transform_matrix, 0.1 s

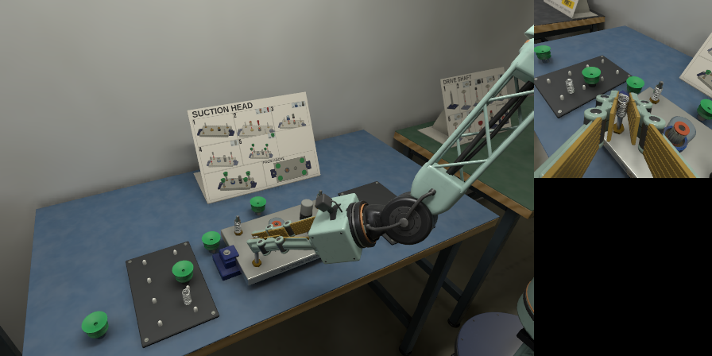R 898 -419 128, 55 -66 -51, -77 -64 0, 16. Base. Camera 1161 93 707, -39 -72 -57, -88 47 1
matrix: 0.324 -0.769 0.552 0.898 -0.389 -0.640 -0.662 -0.419 0.862 0.000 -0.507 0.128; gripper: 0.016
base: 0.000 0.000 0.000

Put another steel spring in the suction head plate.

matrix: 0.323 -0.768 0.552 0.898 -0.389 -0.640 -0.663 -0.419 0.863 0.000 -0.505 0.113; gripper: 0.009
